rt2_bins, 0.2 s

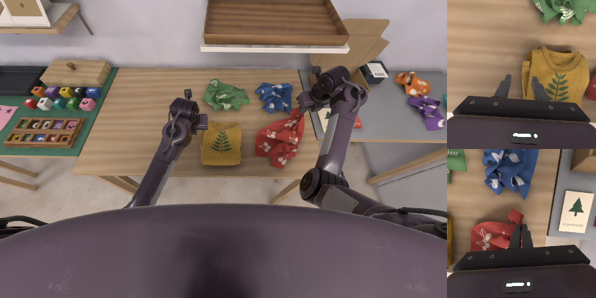R 609 -338 940, 25 0 -97, 16 -99 4, 3. L 525 112 921, 34 0 -94, -1 -100 0, 44. Base. Head 0 62. Camera 120 -1 1511, 47 0 -88, 0 -100 0

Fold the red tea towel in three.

0 128 128 128 128 128 128 255 128 128 128 128 128 128 154 128 128 128 128 128
